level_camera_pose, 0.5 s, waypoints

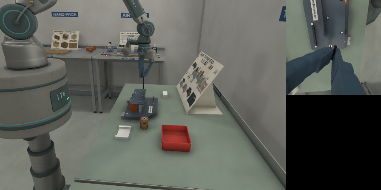R 1 300 1014, -5 100 3, -91 -6 42, 4. Base. Camera 1324, 1 38 92, 100 -1 0
R500575503495600503409494542004 B500500500

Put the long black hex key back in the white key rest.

R500574503494600502405494531018
